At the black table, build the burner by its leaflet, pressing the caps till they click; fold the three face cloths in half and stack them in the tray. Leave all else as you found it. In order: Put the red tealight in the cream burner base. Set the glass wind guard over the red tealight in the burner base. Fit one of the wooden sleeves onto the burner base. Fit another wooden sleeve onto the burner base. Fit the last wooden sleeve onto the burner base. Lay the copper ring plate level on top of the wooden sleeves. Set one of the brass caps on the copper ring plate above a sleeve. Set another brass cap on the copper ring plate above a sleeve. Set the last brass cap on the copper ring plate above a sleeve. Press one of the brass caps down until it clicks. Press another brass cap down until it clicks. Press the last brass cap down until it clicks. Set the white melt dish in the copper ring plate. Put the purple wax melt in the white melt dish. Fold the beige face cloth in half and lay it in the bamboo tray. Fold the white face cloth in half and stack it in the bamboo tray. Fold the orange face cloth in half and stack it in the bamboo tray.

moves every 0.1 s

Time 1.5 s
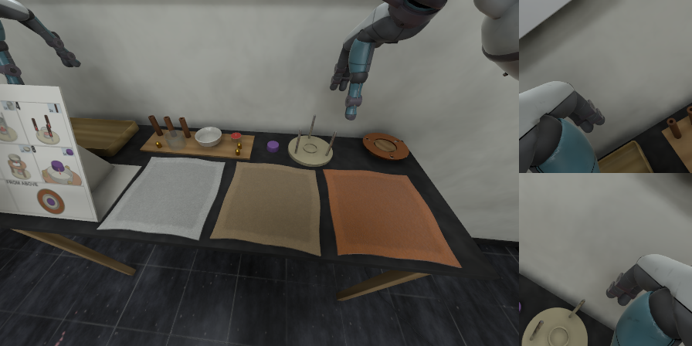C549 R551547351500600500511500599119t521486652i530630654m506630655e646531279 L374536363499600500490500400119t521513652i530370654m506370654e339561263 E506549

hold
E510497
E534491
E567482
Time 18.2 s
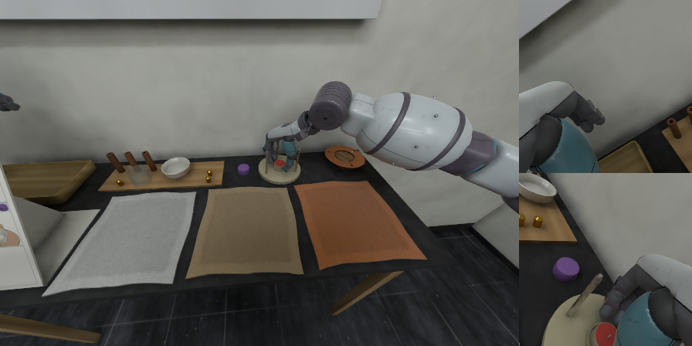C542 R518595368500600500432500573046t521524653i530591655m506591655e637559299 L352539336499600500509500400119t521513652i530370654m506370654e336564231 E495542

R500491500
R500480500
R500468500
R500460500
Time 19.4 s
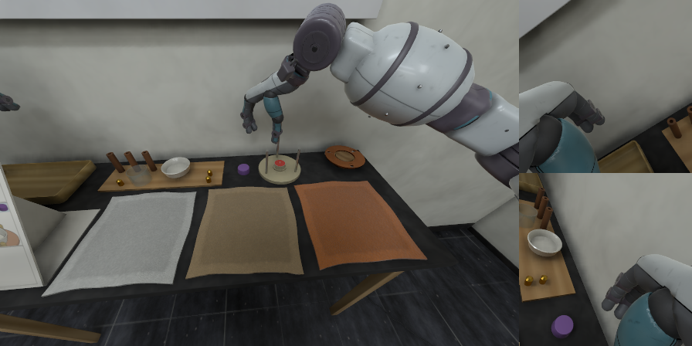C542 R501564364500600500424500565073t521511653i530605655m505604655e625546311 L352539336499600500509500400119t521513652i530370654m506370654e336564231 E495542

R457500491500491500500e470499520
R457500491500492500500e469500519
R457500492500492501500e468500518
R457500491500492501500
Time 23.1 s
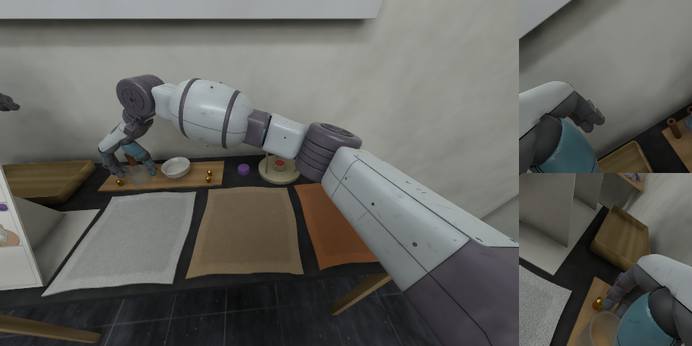C542 R405591352500600500400500499074t521511653i530605655m505605655e538558331 L352539336499600500509500400119t521513652i530370654m506370654e336564231 E495542

R500501500
hold
hold
Rt500503500m500498500
Rt500506500i500497500m500495500
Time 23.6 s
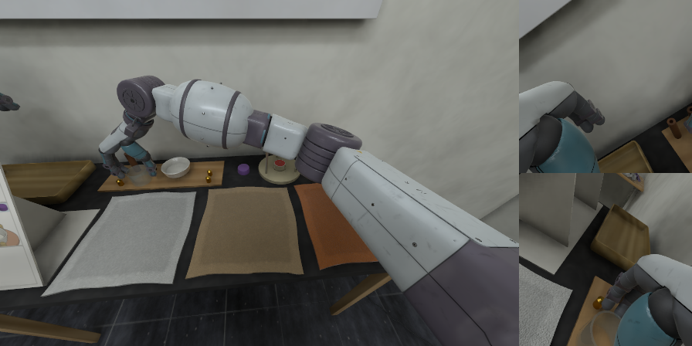C542 R405591352500600500400500499072t521512653i530605655m505604655e538558331 L352538336499600500509500400119t521513652i530370654m506370654e336564231 E495542

Rm500495500
Rt500504500i500497500m500495500
Rt500504500i500496500m500495500
Ri500496500m500495500
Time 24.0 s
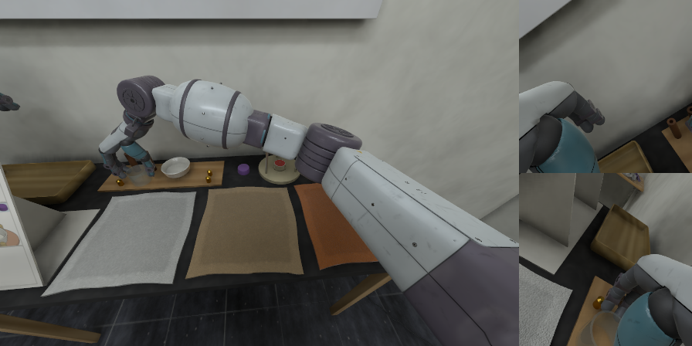C542 R405591352500600500400500499060t521518653i530601655m506597655e538558331 L352538336499600500509500400119t521513652i530370654m506370654e336564231 E495542

Rt500503500i500496500m500494500
Rt500503500i500495500m500494500
Rt500504500i500495500m500494500
Rt500499500i500494500m500500499
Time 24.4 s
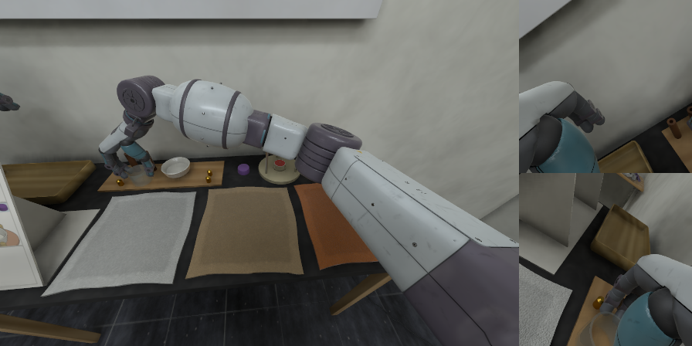C542 R405591352500600500400500499054t521519654i529595655m505592655e538558331 L352538336499600500509500400119t521513652i530370654m506370654e336564231 E495542

Ri500494500
Ri500493500
Rt500504499i500498499m500498500
Rt501509499i500497499m500497500
Rt501513499i500496499m500496500
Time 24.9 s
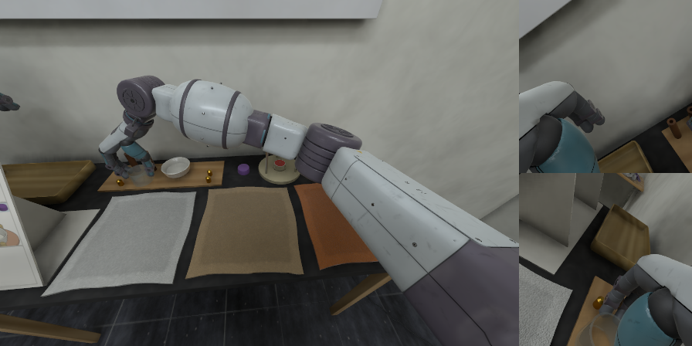C542 R405591352500600500400500499052t521519653i530592655m505592654e538558331 L352538336499600500509500400119t521513652i530370654m506370654e336564231 E495542

Rt501511499i500494499
Ri500493499m500496499
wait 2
R500492500
R500483500
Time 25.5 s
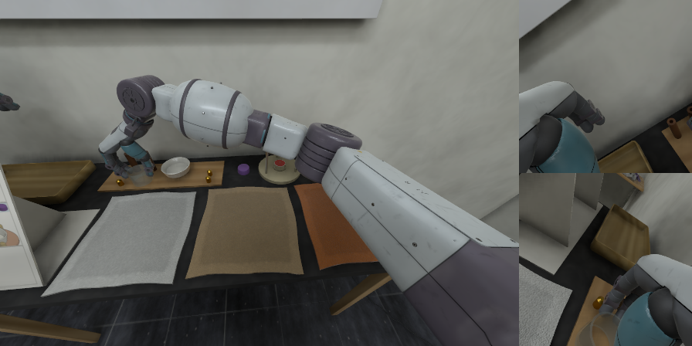C542 R405590352500600500400500499051t522520653i530592655m505592654e538558331 L352539336499600500509500400119t521513652i530370654m506370654e336564231 E495542

R500472499
R501466499
R505466499500501500500
R511472501500502499500e508481503
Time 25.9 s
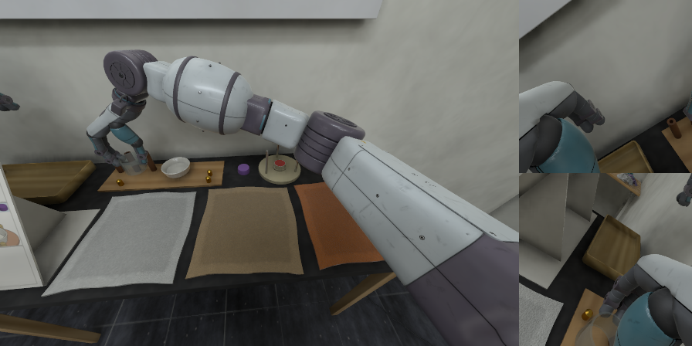C542 R405579352500600501400500500051t522520653i530592655m505592654e538552332 L352538336500600500509500400119t521513652i530370654m506370654e336564231 E495542

R521479503500505499500e519485504
R529486504500507500500e528492504
R534491504499508501500e535498503
R536492505499508500500
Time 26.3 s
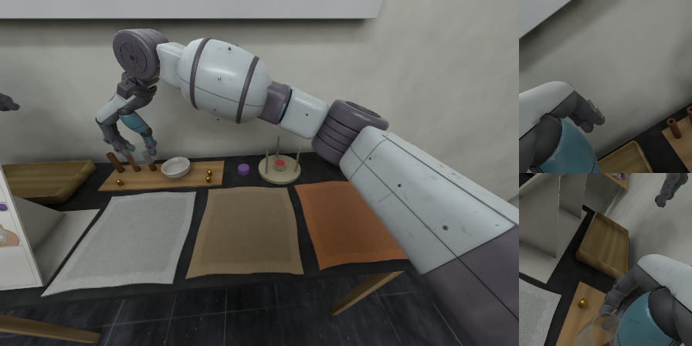C542 R417570353500600501400500509051t522520653i530592655m505592654e549547333 L352538336500600500509500400119t521513652i530370654m506370654e336564231 E495542

R537493505500508500500
R536493505500508500500
R537494505499509499500
R537493505499509499500e534495497
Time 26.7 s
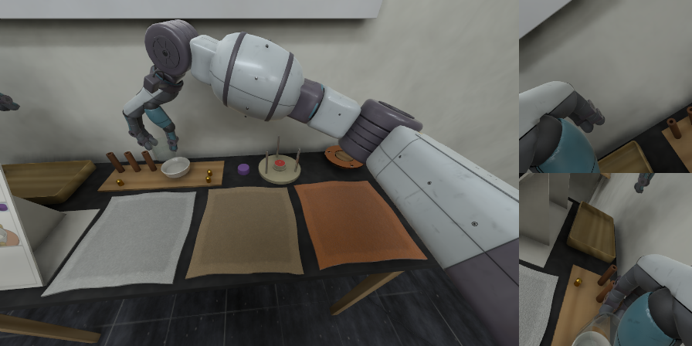C542 R431568355500600501402500520051t522520653i530592655m505592654e565547333 L352538336500600500509500400119t521513652i530370654m506370654e336564231 E495542

R536493505500508500500e535494496
R536493505500508500500e534495495
R537494505499508499500e533498494
R537493506499508499500e533496493
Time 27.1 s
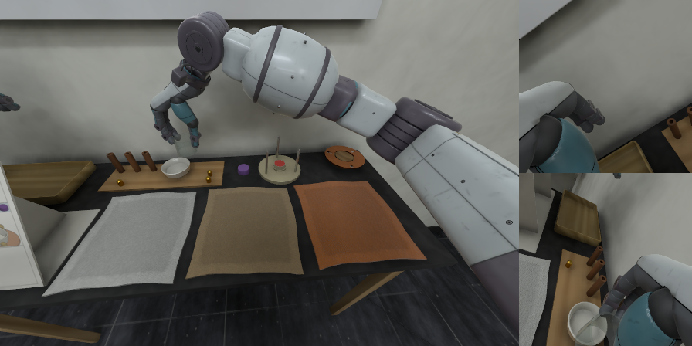C542 R447565357500600500406500533051t522520653i530592655m505592654e580546331 L352539336500600500509500400119t521513652i530370654m506370654e336564231 E495542

R536493505500508499500
R536493505500509500500
R536493505500509500500
R537493505500508499500
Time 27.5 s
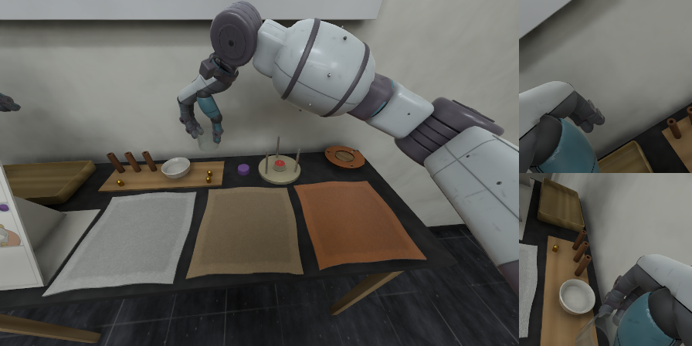C542 R465562360500600500411500546051t522520653i530592655m505592654e594545327 L352539336500600500509500400119t521513652i530370654m506370654e336564231 E495542

R537493505499508499500e530494489
R536494505499508500500e530494488
R536495506500507500500
R536496506500507499500
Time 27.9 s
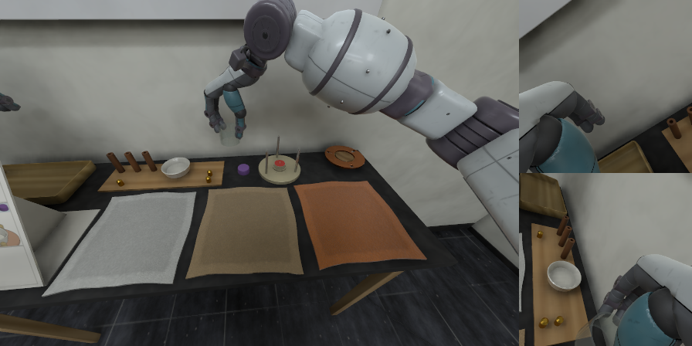C542 R479559362500600500417500555051t522520653i530592655m505592654e607543322 L352539336500600500509500400119t521513652i530370654m506370654e336564231 E495542

R537498507500507499500
R537499506500506500500
R537500506500505500500e529499483
R537500507500505499500
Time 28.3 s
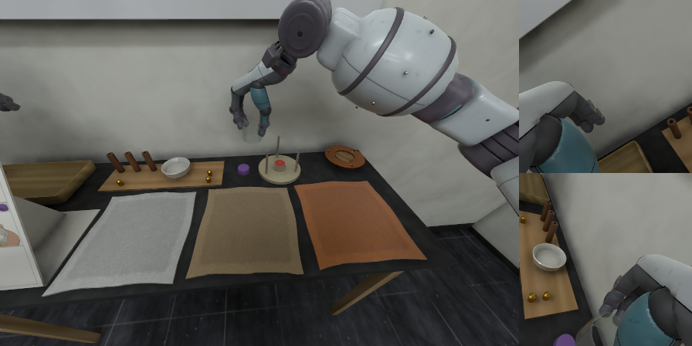C542 R497559365500600500423500564051t522520653i530592655m505592654e619543315 L352539336500600500509500400119t521513652i530370654m506370654e336564231 E495542

R537500507499506499500
R536501507499506500500
R533503506500505500500
R529507505500504500500
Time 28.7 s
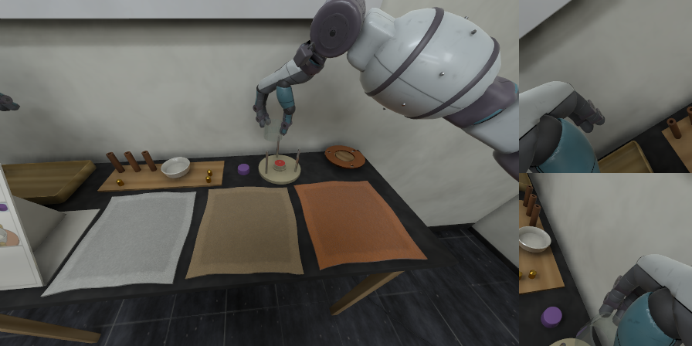C542 R513559367500600500429500570051t522520653i530592655m505592654e630544308 L352538336500600500509500400119t521513652i530370654m506370654e336564231 E495542

R520517503500503499500e515505487
R510528502500502499500e511508490
R503534501
R500535501
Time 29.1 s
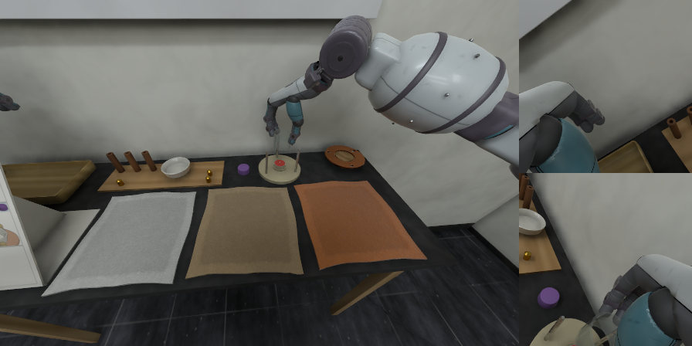C542 R518568368500600500431500572051t522520653i530592655m505592654e635548303 L352538336500600500509500400119t521513652i530370654m506370654e336564231 E495542

R500533500
R500527500
R500519500
R500513499
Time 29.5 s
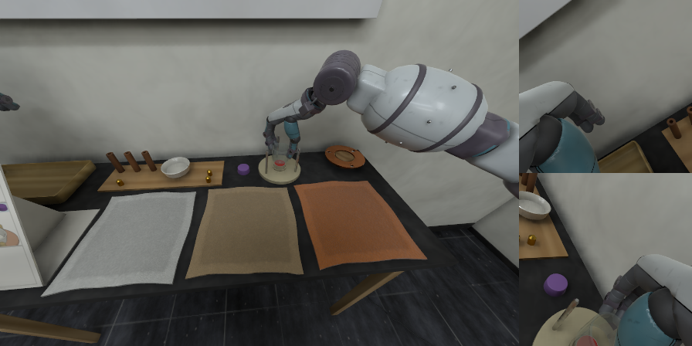C542 R518582368501600500431501572051t522520653i530592655m505592654e636554301 L352538336499600500509500400119t521513652i530370654m506370654e336564231 E495542

R500507500
R500502500
hold
hold
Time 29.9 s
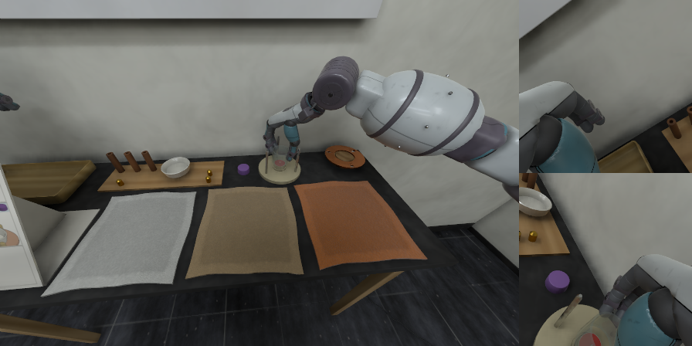C542 R519583368501600500431501572051t522520653i530592655m505592654e636555301 L352538336499600500509500400119t521513652i530370654m506370654e336564231 E495542

R500502500500500501500
R500505500
R500507499e502500498
R500507499t500510499m501495499
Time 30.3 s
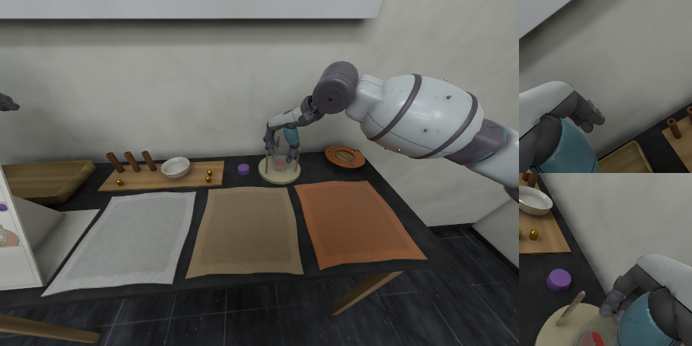C542 R518586368500600500431500572051t522520653i530592655m505592654e637555300 L352538336499600500509500400119t521513652i530370654m506370654e336564231 E495542

R500506499
R500506500
R500503500
hold
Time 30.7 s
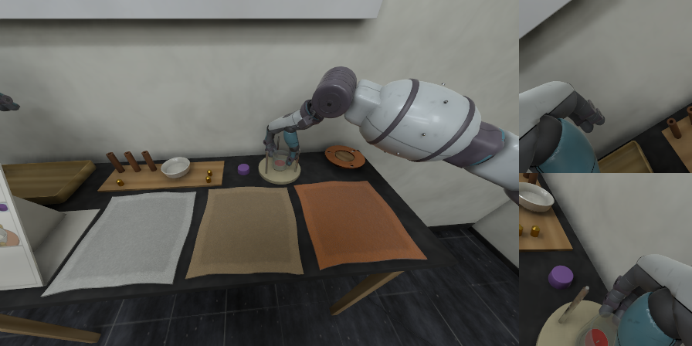C542 R519588368500600500431500572051t521520653i530591655m506592654e637556300 L352538336499600500509500400119t521513652i530370654m506370654e336564231 E495542

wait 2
R500500500
R499502500
R499503500
R500503500
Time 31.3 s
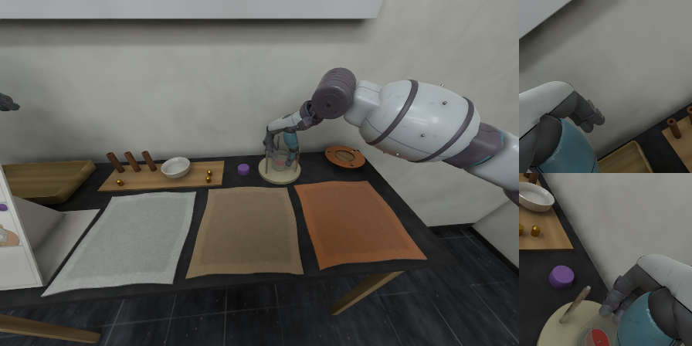C542 R518588368500600500431500572051t521520653i530591655m506592654e637557300 L352538336499600500509500400119t521513652i530370654m506370654e336564231 E495542

R500502500
R500503500
R500503500
R500503500
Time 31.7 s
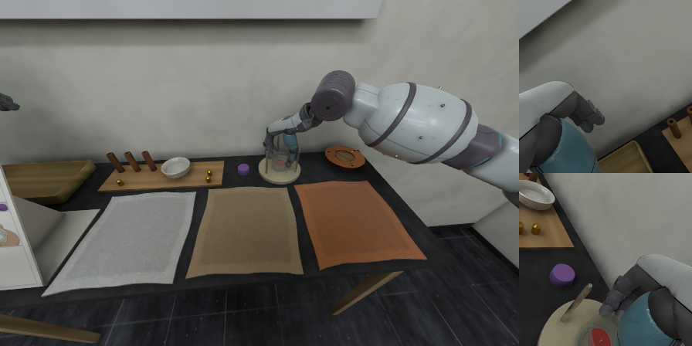C542 R518590368500600500431500572051t521520653i530591655m506592654e637557299 L352538336499600500509500400119t521513652i530370654m506370654e336564231 E495542

R500503500
R500503500
R500500500
hold
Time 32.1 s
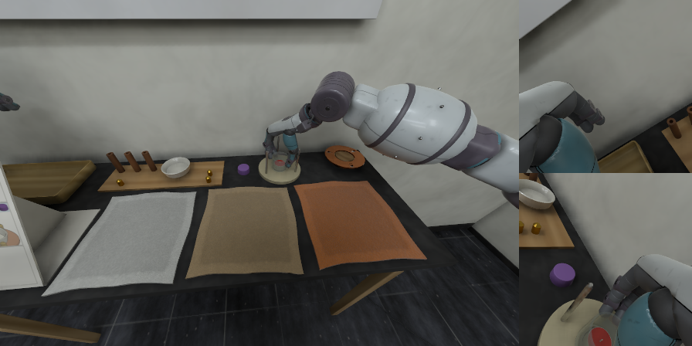C542 R518590368500600500431500572051t521520653i530591655m506591654e637557300 L352538336499600500509500400119t521513652i530370654m506370654e336564231 E495542

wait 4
Rt501507499i500495499m500497499
Rt500503500i500498500m500499500
Rt500499500i500501500m500501500
hold
Ri500501500m500501500
Rt500499500i500501500m500501500
Rt500497500i500503500m500503500
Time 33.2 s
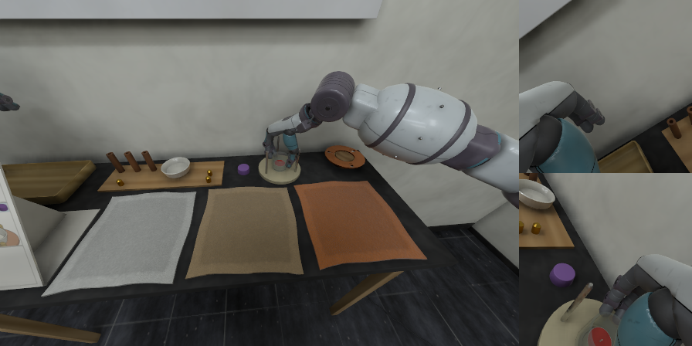C542 R518590368500600500431500572055t521518653i530593655m506593654e637557300 L352538336499600500509500400119t521513652i530370654m506370654e336564231 E495542

Rt500494500i500508500m500507500
Rt500496500i500507500
Rt500499500i500504500
Rt500502500
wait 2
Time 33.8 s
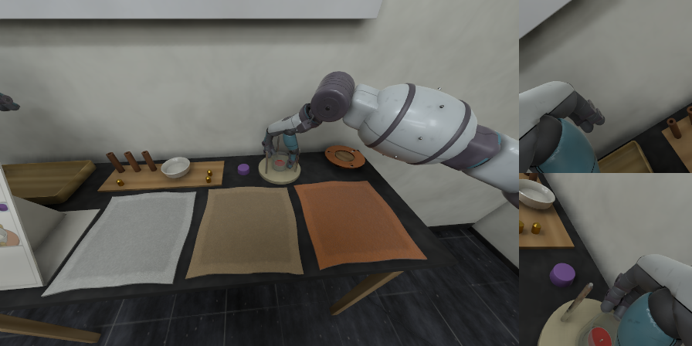C542 R518590368500600500431500572064t521515653i530600655m506600654e637557299 L352538336499600500509500400119t521513652i530370654m506370654e336564231 E495542

R500491500
R500480500
R500468500
R500460500
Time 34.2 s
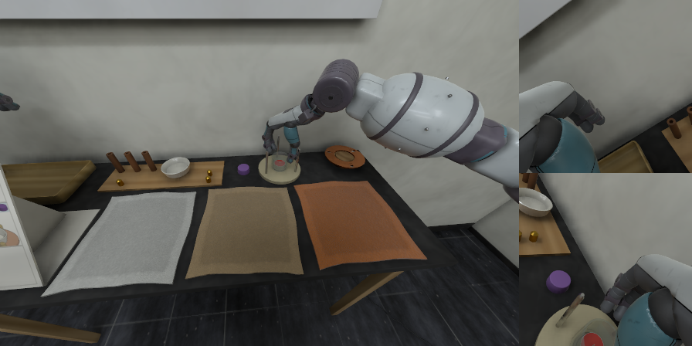C542 R518582368500600500431500572064t521516653i530600655m506600654e636555301 L352538336499600500509500400119t521513652i530370654m506370654e336564231 E495542

R498458500e495480508
R495461499t500502500i500498500m500498500
R486471499t500505500i500495500m500495500
R475481499t500509500i500491500m500492500
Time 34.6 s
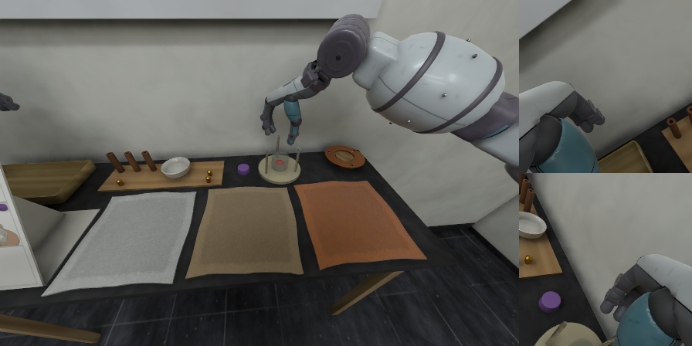C542 R515566368500600500431500572060t521517653i530598655m506598654e633547305 L352538336499600500509500400119t521513652i530370654m506370654e336564232 E495542

R465491498t500511500i500490500m500490500
R458497498t500511500i500494500m500490500e470496523
R456500497500499500500t500503500i500494500m500495500e469496522
R456500497t500503500m500497500e467497521
